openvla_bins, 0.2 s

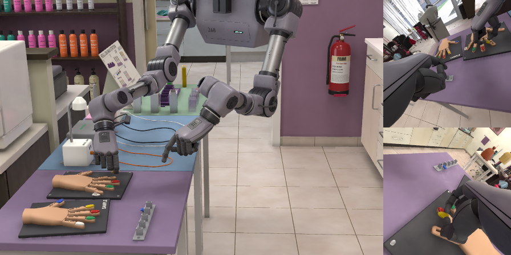R -253 147 1870, 3 96 29, 19 27 -94, 2, tips 15 33 109, 22 56 110, 5 45 65, -12 42 58, -27 39 53. L -20 96 1746, -9 94 33, 89 -7 45, 0, tips 27 -83 88, 26 -110 121, 5 -41 64, -11 -37 59, -27 -37 55. Base. Camera 739, -2 -95 -30

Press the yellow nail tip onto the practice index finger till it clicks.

130 129 125 128 128 128 1 128 128 128 128 128 128 128 128 128 128 128 128 128 128 128 128 128 128 128 128 128 0 128 128 128 128 128 128 128 128 128 128 128 128 128 128 128 127 125 128
